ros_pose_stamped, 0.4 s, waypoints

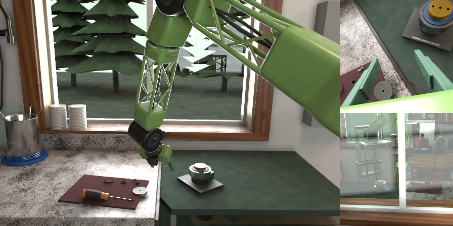R 948 -97 105, 36 -54 -76, -83 -56 0, 75. Base. Camera 69 490 581, 79 -56 -24, -57 -82 1
pose: {position: {x: 0.9480, y: -0.0969, z: 0.1055}, orientation: {x: 0.829, y: -0.440, z: 0.304, w: 0.163}}
gripper: {position: 0.0745}
base: {forward: 0.0000, left: 0.0000, turn_left: 0.000}

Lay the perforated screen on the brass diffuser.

pose: {position: {x: 0.9700, y: -0.0138, z: 0.0866}, orientation: {x: 0.890, y: -0.304, z: 0.322, w: 0.109}}
gripper: {position: 0.0775}
base: {forward: 0.0001, left: 0.0001, turn_left: 0.000}
